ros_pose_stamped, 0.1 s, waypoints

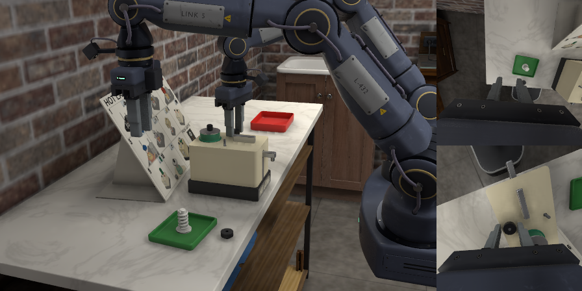R 515 -46 152, 0 0 -100, 25 97 0, 35. L 577 335 272, 0 0 -100, 0 -100 0, 30. Base. Camera 132 1123 555, 32 -88 -34, -94 -34 -3
right_pose: {position: {x: 0.5147, y: -0.0463, z: 0.1517}, orientation: {x: -0.126, y: -0.992, z: 0.000, w: 0.000}}
right_gripper: {position: 0.0348}
left_pose: {position: {x: 0.5771, y: 0.3348, z: 0.2724}, orientation: {x: -1.000, y: 0.000, z: 0.000, w: 0.002}}
left_gripper: {position: 0.0299}
base: {forward: 0.0000, left: 0.0000, turn_left: 0.000}

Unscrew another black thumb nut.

right_pose: {position: {x: 0.5147, y: -0.0453, z: 0.1510}, orientation: {x: -0.484, y: -0.875, z: 0.000, w: 0.001}}
right_gripper: {position: 0.0358}
left_pose: {position: {x: 0.5770, y: 0.3357, z: 0.2719}, orientation: {x: -1.000, y: -0.002, z: -0.001, w: 0.002}}
base: {forward: 0.0005, left: 0.0000, turn_left: 0.001}
